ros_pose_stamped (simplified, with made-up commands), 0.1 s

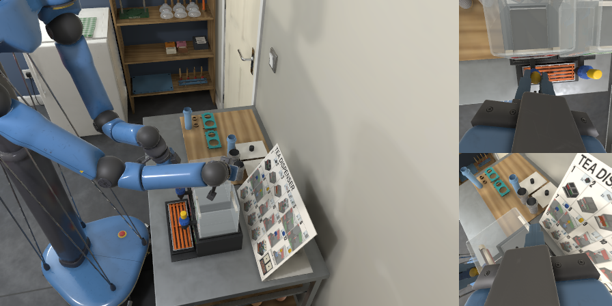R 692 2 268, 13 74 -66, 99 -16 1, 0. L 510 -31 213, 40 4 -92, 11 -99 0, 21. Base. Camera 785 -861 1194, -8 71 -70, 99 14 3
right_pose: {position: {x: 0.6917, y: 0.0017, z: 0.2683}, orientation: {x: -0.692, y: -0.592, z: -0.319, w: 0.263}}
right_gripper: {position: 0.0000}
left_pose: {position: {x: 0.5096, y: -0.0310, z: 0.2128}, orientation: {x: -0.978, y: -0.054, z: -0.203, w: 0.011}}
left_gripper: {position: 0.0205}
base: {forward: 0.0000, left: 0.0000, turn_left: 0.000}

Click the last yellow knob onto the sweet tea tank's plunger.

right_pose: {position: {x: 0.6909, y: 0.0017, z: 0.2580}, orientation: {x: -0.695, y: -0.593, z: -0.310, w: 0.262}}
right_gripper: {position: 0.0001}
left_pose: {position: {x: 0.5067, y: -0.0309, z: 0.2055}, orientation: {x: -0.978, y: -0.051, z: -0.201, w: 0.006}}
left_gripper: {position: 0.0000}
base: {forward: 0.0000, left: -0.0001, turn_left: 0.000}
